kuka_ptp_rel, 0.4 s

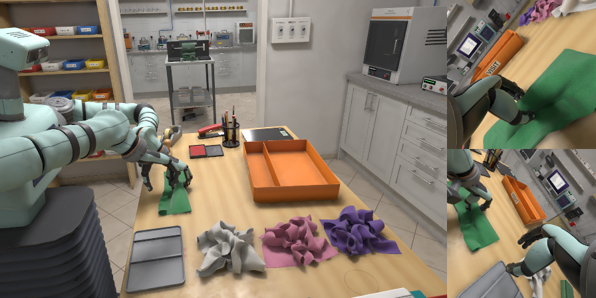R joints 111 86 -88 128 -118 68 -145, 467 -192 1052, 0 0 -100, 94 34 0, 44, tips 13 11 104, 18 68 106, 3 68 105. L joints 85 35 -70 108 80 -110 123, 506 0 927, 2 0 -100, -100 2 -2, 26, tips 13 -17 105, 18 -56 105, 4 -56 105. Torso joints 214. Base. Camera 555 -868 1448, 11 90 -41, 99 -13 -3

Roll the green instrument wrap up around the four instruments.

R: PTP_REL {A1 0.04, A2 0.05, A3 0.02, A4 0.11, A5 -0.03, A6 0.04, A7 0.05}
R: GRIP(44.4)
L: PTP_REL {A1 0.95, A2 0.34, A3 0.83, A4 -0.49, A5 3.00, A6 -0.28, A7 -0.69}
L: GRIP(12.2)
